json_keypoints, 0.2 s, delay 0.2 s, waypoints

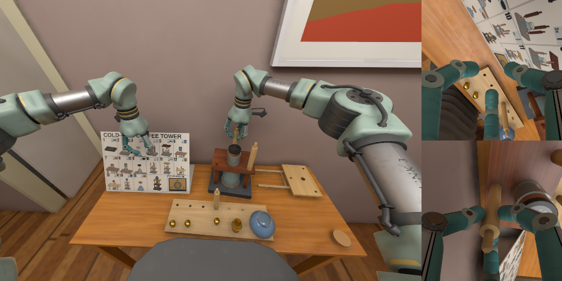R 621 -86 274, 9 3 -100, -87 49 -6, 19, tips 0 -18 146, 15 8 146, -15 8 146. L 518 289 268, 0 0 -100, 100 2 0, 36, tips 0 26 147, 23 -13 147, -23 -13 147. Base. Camera 113 5 645, 78 3 -62, 4 -100 0
{"right": {"points": [610.9, -89.6, 393.9, 638.0, -95.9, 275.6, 604.6, -76.8, 273.2], "thumb": [0.0, -17.9, 145.5], "index": [15.0, 7.9, 145.8], "middle": [-14.9, 7.9, 145.9]}, "left": {"points": [517.5, 289.9, 388.2, 545.8, 289.8, 268.3, 490.0, 288.9, 268.1], "thumb": [0.0, 25.5, 146.9], "index": [22.6, -12.7, 146.8], "middle": [-22.7, -13.1, 146.8]}, "base": [0.0, 0.0, 0.000]}

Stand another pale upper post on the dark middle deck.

{"right": {"points": [609.8, -89.8, 413.8, 644.2, -99.5, 296.2, 598.5, -73.3, 292.6], "thumb": [0.0, -25.4, 145.6], "index": [20.7, 11.5, 145.8], "middle": [-21.4, 12.8, 145.9]}, "left": {"points": [517.7, 289.5, 388.0, 545.8, 289.5, 268.1, 490.4, 288.6, 267.9], "index": [22.2, -12.3, 145.9], "middle": [-22.3, -12.7, 145.9]}, "base": [0.6, -0.1, 0.000]}
